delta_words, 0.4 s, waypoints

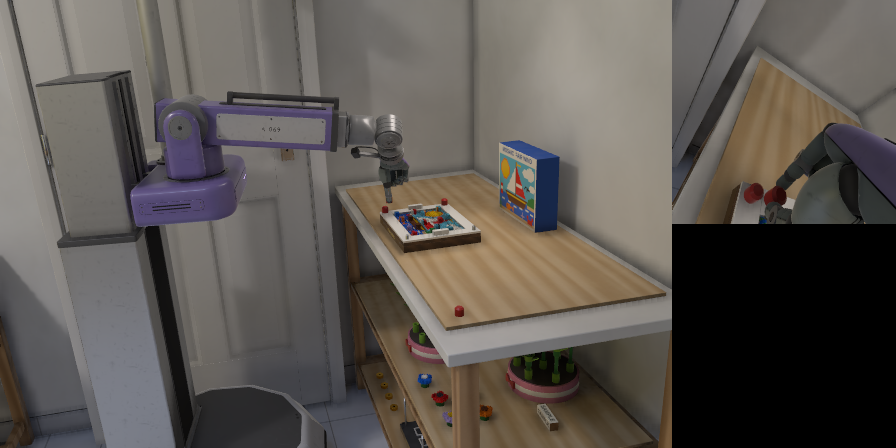R 106 494 1628, 0 100 1, 14 -1 99, 0, tips 15 37 121, 16 66 123, 7 33 76, -8 29 69, -17 31 61. Base. Camera 582, -3 33 95, 100 8 0

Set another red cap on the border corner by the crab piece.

R right 17 down 2 near 150 cw 9t501504499i500497499m500500501r500500499l500500501 B500500500
